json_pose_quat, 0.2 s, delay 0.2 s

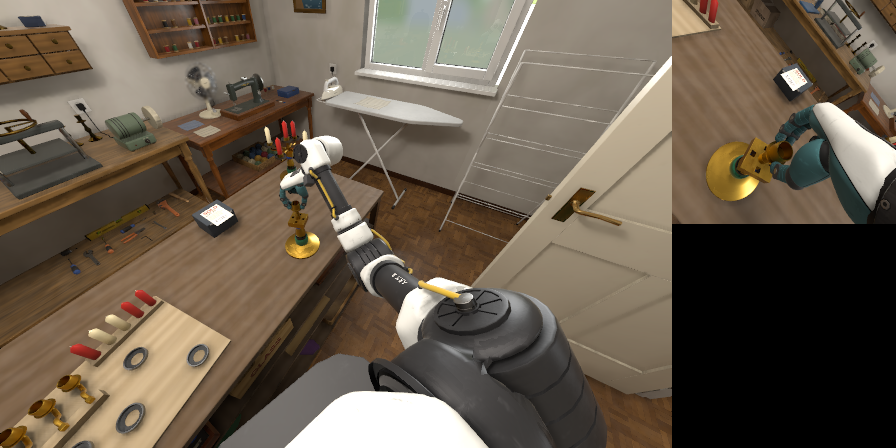R 578 -286 209, 0 0 -100, 76 65 0, 26, tips 13 26 124, 23 67 125, 7 67 125, -10 40 64, -21 39 58. Base. Head -37 46. Camera 55 -53 696, 55 -42 -72, -61 -79 0
{"arm": {"position": [0.578, -0.286, 0.209], "rotation": [0.000, 0.420, 0.907, 0.002], "gripper": 0.026, "thumb": [0.013, 0.026, 0.124], "index": [0.023, 0.067, 0.125], "middle": [0.007, 0.067, 0.125], "ring": [-0.010, 0.040, 0.064], "little": [-0.021, 0.039, 0.058]}, "base": [0.000, 0.000, 0.000], "head": [-0.653, 0.800]}

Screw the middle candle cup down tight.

{"arm": {"position": [0.577, -0.285, 0.204], "rotation": [-0.002, 0.672, 0.741, 0.001], "gripper": 0.011, "thumb": [0.018, 0.034, 0.122], "index": [0.024, 0.064, 0.125], "middle": [0.007, 0.064, 0.124], "ring": [-0.010, 0.041, 0.064]}, "head": [-0.652, 0.800]}
